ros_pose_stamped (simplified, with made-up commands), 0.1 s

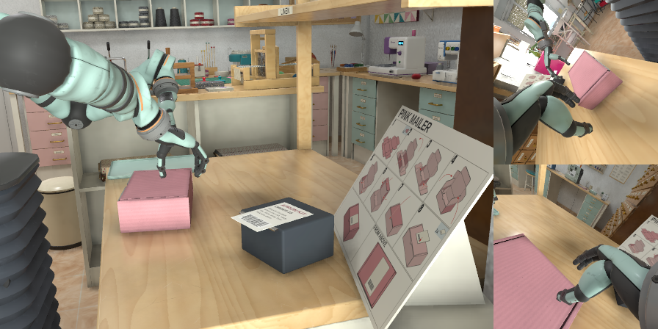R 484 -68 886, -7 32 -94, 99 15 -2, 56, tips 13 6 105, 17 75 106, 3 73 105. L 476 181 907, 13 -8 -99, -1 100 -9, 44, tips 12 -11 105, 18 -67 106, 3 -68 106. Base. Camera 458 -1001 1142, 17 95 -26, 98 -18 -3
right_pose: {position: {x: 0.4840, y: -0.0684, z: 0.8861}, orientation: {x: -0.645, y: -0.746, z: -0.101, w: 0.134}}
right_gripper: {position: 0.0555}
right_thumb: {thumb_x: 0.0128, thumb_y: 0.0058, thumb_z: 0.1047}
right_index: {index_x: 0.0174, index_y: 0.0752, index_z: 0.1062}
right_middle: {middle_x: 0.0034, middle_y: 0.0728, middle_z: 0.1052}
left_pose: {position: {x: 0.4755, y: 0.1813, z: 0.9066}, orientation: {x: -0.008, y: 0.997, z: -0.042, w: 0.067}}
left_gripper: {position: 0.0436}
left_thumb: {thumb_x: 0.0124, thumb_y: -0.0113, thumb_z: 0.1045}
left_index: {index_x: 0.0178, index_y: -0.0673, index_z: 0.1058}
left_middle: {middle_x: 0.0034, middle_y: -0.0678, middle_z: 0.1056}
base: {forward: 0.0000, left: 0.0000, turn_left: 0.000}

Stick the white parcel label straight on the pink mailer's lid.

right_pose: {position: {x: 0.4875, y: -0.1168, z: 0.8924}, orientation: {x: -0.631, y: -0.762, z: -0.111, w: 0.095}}
right_gripper: {position: 0.0370}
right_thumb: {thumb_x: 0.0128, thumb_y: 0.0174, thumb_z: 0.1047}
right_index: {index_x: 0.0174, index_y: 0.0684, index_z: 0.1053}
right_middle: {middle_x: 0.0034, middle_y: 0.0613, middle_z: 0.1052}
left_pose: {position: {x: 0.4891, y: 0.1941, z: 0.9024}, orientation: {x: -0.005, y: 0.997, z: -0.038, w: 0.069}}
left_gripper: {position: 0.0503}
left_thumb: {thumb_x: 0.0124, thumb_y: -0.0075, thumb_z: 0.1044}
left_index: {index_x: 0.0179, index_y: -0.0703, index_z: 0.1057}
left_middle: {middle_x: 0.0034, middle_y: -0.0706, middle_z: 0.1055}
base: {forward: 0.0000, left: -0.0001, turn_left: 0.000}
